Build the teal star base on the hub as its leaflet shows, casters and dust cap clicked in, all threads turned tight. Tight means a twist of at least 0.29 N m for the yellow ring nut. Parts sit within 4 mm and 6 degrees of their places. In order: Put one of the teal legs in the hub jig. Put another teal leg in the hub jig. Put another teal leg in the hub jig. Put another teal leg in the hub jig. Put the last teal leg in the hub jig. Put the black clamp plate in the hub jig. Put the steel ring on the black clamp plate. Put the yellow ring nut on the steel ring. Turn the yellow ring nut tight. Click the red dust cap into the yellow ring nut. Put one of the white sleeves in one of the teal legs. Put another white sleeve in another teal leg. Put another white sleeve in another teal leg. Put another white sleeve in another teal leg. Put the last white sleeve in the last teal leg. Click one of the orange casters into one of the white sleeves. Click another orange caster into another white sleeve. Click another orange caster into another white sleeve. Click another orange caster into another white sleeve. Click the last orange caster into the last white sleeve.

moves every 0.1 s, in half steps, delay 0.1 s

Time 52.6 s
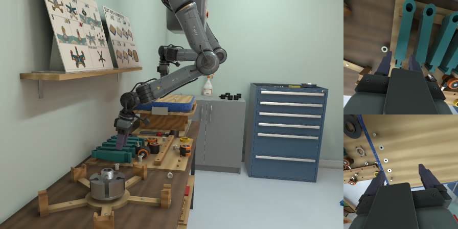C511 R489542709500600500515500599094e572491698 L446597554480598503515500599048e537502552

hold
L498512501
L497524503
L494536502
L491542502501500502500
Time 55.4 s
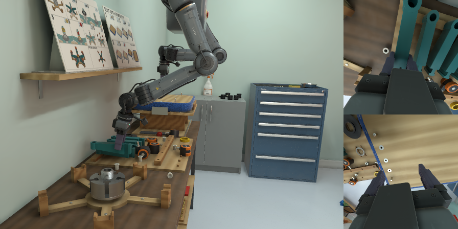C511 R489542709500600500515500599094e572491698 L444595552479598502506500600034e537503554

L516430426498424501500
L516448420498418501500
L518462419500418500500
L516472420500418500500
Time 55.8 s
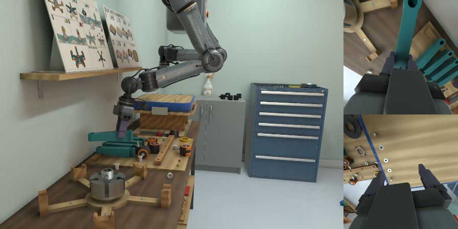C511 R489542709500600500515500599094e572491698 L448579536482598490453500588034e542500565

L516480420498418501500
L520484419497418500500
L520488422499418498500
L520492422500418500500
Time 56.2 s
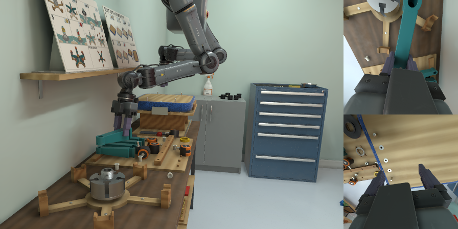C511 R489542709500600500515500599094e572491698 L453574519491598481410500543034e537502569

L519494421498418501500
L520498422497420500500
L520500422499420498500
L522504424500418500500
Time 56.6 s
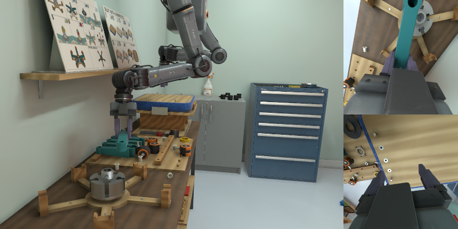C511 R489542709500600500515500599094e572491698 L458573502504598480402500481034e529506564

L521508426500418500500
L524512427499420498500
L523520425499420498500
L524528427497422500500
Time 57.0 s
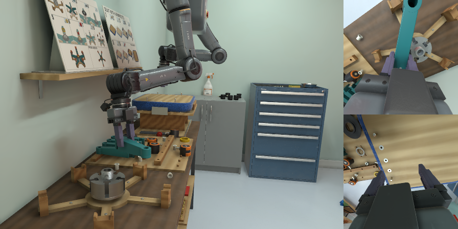C511 R489542709500600500515500599094e572491698 L464575486515598487432501427034e517509554

L525540437497430500500
L524550448499444498500
L518546469500466500500
L510534487500484500500
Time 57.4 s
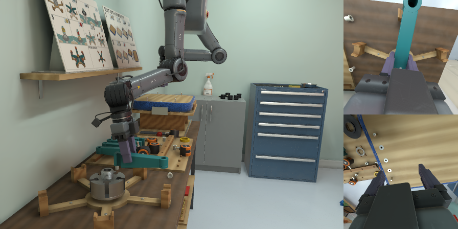C511 R489542709500600500515500599094e572491698 L469584472521598496480501402034e501510546

L506520498
hold
hold
hold
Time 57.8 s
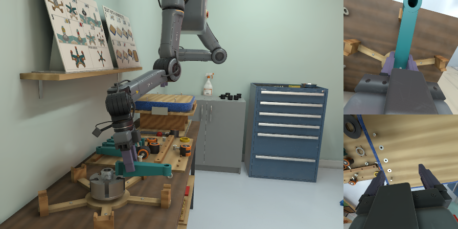C511 R489542709500600500515500599094e572491698 L471588470521598498487501401034e496510546

L502510499
L502520499499502498500
L500520500
L500516500
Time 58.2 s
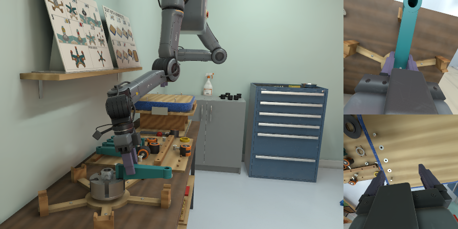C511 R489542709500600500515500599094e572491698 L471591470521598497486500401034e495510546

L500510500
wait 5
L502498499
hold
hold
L502516499
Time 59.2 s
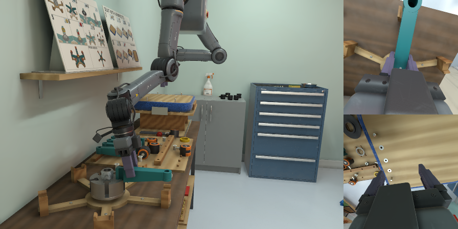C511 R489542709500600500515500599094e572491698 L471593470521598497486500401034e494510546

L502536499
L502544499
L502540499498500501513e488496492
L502524499e496498495
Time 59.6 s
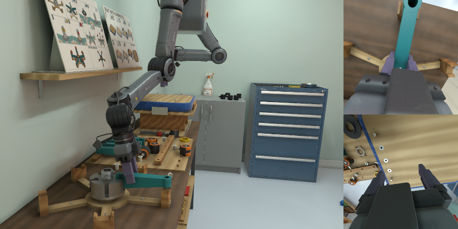C511 R489542709500600500515500599094e572491698 L471600470521598497486500401034e490509545

Le499500498
L502500499
hold
hold
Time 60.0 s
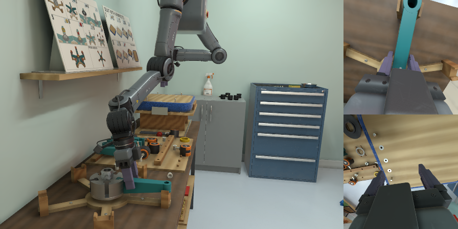C511 R489542709500600500515500599094e572491698 L471603470520598497486500401047e489509544

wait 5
L498500501
hold
hold
hold
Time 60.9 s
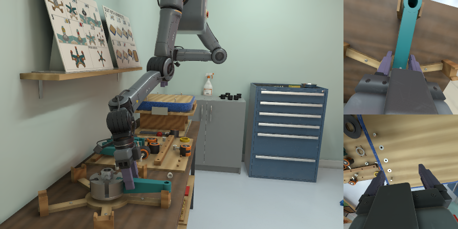C511 R489542709500600500515500599094e572491698 L471603470520598497486500401047e489509545

L496482501
L491462502
L484442509502506499500
L476428521500516500500
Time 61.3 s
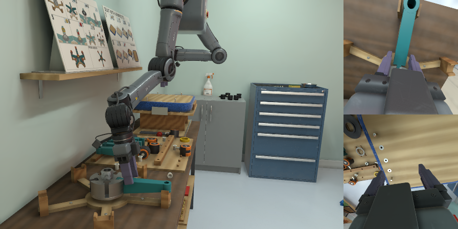C511 R489542709500600500515500599094e572491698 L470597471520598497485500401047e491509546

L461430547501538502500
L450440577503562503500
L446456597504578505500
L447470604504584505500
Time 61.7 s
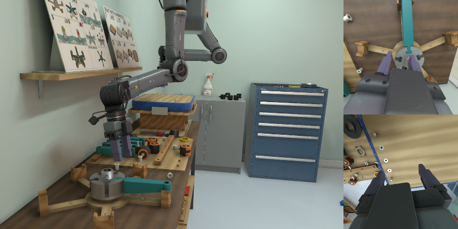C511 R489542709500600500515500599094e572491698 L460582483516598490452499412047e503511552

L451478605505588503500
L455486604505588503500
L461494602507588502500
L467500602507588502500
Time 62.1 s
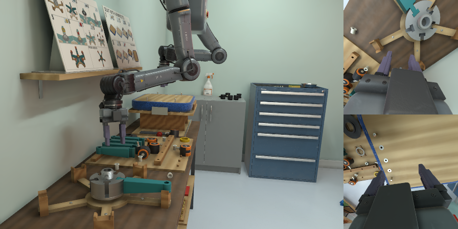C511 R489542709500600500515500599094e572491698 L449578506505599487408500461047e517510561

L472506603507588502500
L476510605507588499500
L479514602506586498500
L485518600506586498500
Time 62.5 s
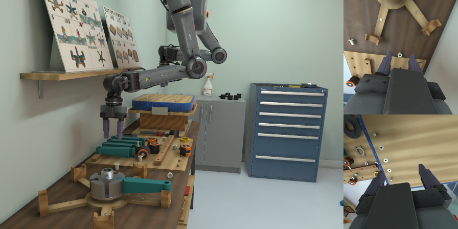C511 R489542709500600500515500599094e572491698 L443579528498600491404500528047e525507567

L492524599506586498500
L496530600507588496500e516496481
L502536598506588495500e505500469
L507542594503584495500e496502464
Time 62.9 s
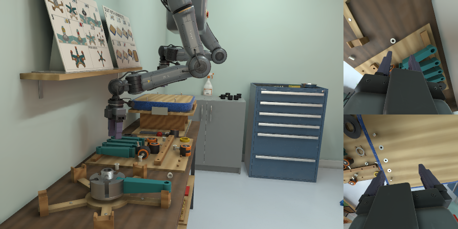C511 R489542709500600500515500599094e572491698 L441585551496600497442500582047e529506564

L512548587503578495500
L513552573502566496500
L511546546500544497500
L507534523502524499500
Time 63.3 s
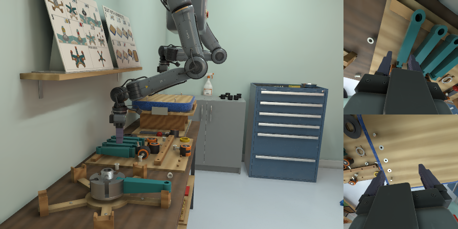C511 R489542709500600500515500599094e572491698 L443596568499600499494501600047e527507555

L502518509
hold
L500500500500500500500
hold
hold
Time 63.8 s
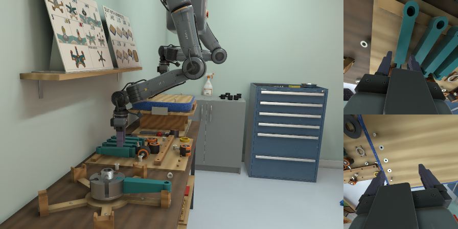C511 R489542709500600500515500599094e572491698 L444599570500600500500500600047e525507554

L500510500
L501522502500502500500
L500532503
L498538501
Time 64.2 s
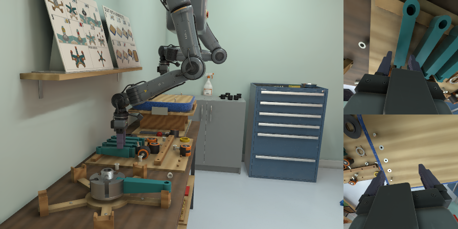C511 R489542709500600500515500599094e572491698 L444602571500600500501500600047e524508553

L500536500
L500526500
L500512500
hold
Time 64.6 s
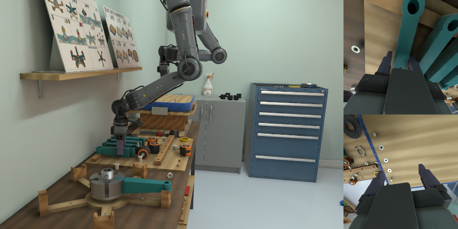C511 R489542709500600500515500599094e572491698 L444609571500600500501500600047e520509554

hold
L502500499500500500460
L500500500500500500460
L500500500500500500460
hold
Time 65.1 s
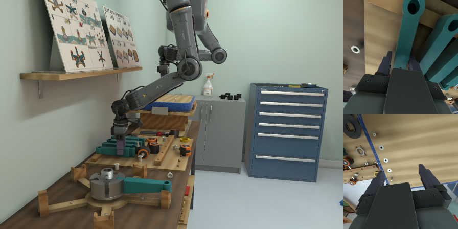C511 R489542709500600500515500599094e572491698 L444609571500600500501500600047e520509554

L500500500500500500466
hold
hold
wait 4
L500486500
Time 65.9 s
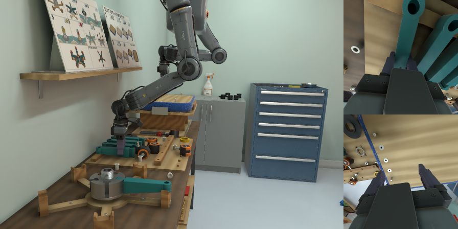C511 R489542709500600500515500599094e572491698 L444609571500600500501500600033e520509554

L500466500
L499438498
L497416497500502500500
L497416487500504500500
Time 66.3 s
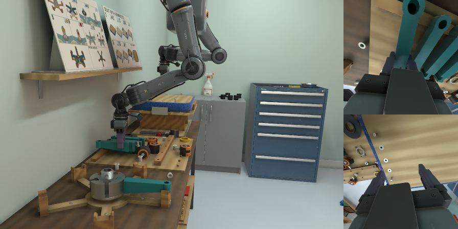C511 R489542709500600500515500599094e572491698 L444599570499600500501500600033e524508553

L494428468500508500500
L487440435500518500500
L483452406500526500500
L480466391500528500500
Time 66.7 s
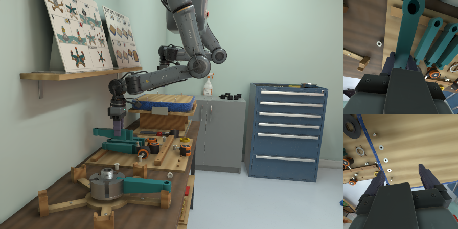C511 R489542709500600500515500599094e572491698 L442584560499600500512500599033e529506557

L481480385499530498500
L481490382497532500500
L481494379498532501500
L481498379498530501500
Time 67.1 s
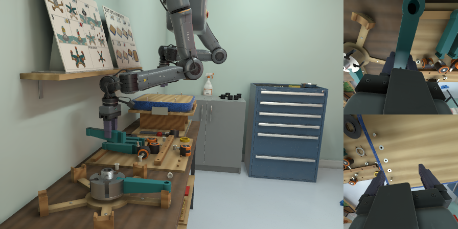C511 R489542709500600500515500599094e572491698 L438580534500600500535500594033e521509566

L478502382498530501500
L479508381498532501500
L481514382500530500500
L481522392500528500500
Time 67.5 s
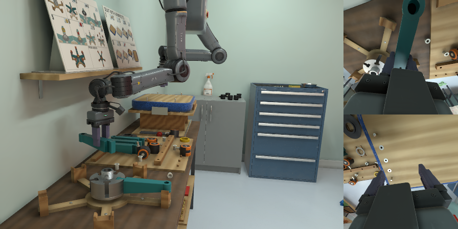C511 R489542709500600500515500599094e572491698 L435582508499600501557500582033e506511558

L483526406498524501500
L492528438498516501500
L495526470500508500500
L498518491
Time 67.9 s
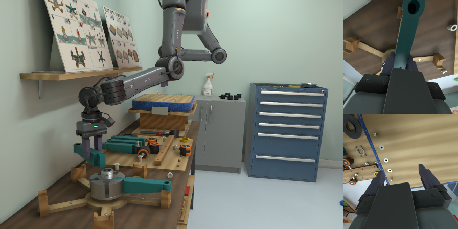C511 R489542708500600500515500599094e572491698 L432588491499600501569500572033e499509540

hold
hold
hold
L500510500
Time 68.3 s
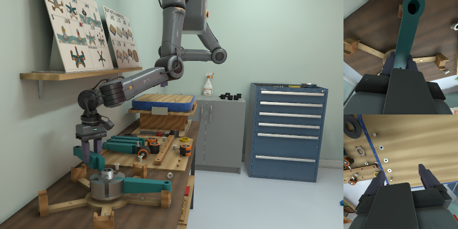C511 R489542709500600500515500599094e572491698 L432589490499600501569500572033e498508538

L500520500
L500520500
L500514500498500501500
L500508500
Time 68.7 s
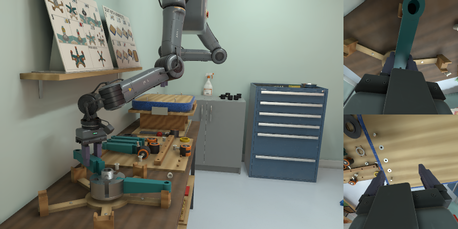C511 R489542709500600500515500599094e572491698 L432593490499600501569500572033e498507536

hold
hold
hold
hold
L498518501
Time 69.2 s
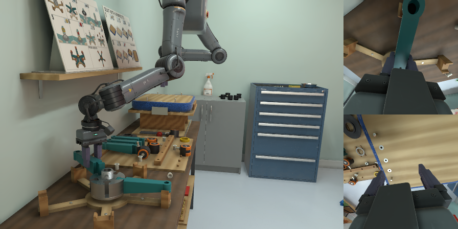C511 R489542709500600500515500599094e572491698 L432594490499600500569501572033e499507536

L498536501
L500542500
L500540500501500502514
L500524500
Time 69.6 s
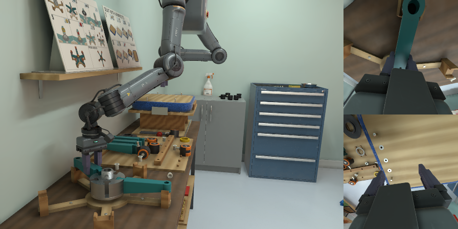C511 R489542709500600500515500599094e572491698 L432602490499600500569500572033e498506533

L500506500500500500500
hold
L500500500
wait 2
L500482500
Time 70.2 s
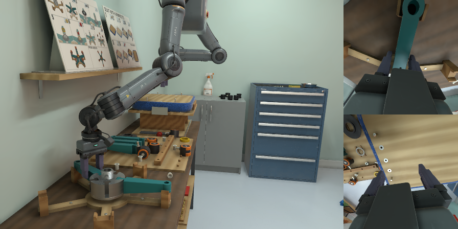C511 R489542709500600500515500599094e572491698 L432604490499600501569500572047e496506532

L501464502
L501454504
L503452513500498500500
L508456540500492500500
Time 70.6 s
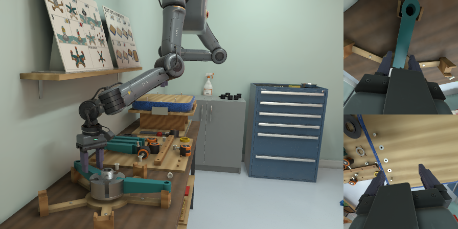C511 R489542709500600500515500599094e572491698 L432597491499600500569500572047e499507534

L516464574500486500500
L522472602502480499500
L525478618502478499500
L524486624500478500500
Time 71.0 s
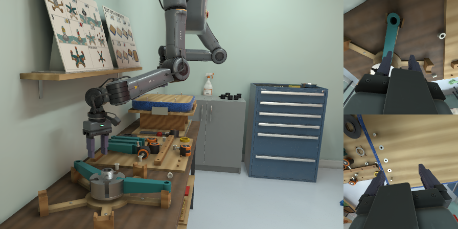C511 R489542709500600500515500599094e572491698 L435588505499600500562501579047e506510549

L524492627500476500500
L526500628502476499500
L524506627502476499500
L524512624500476500500
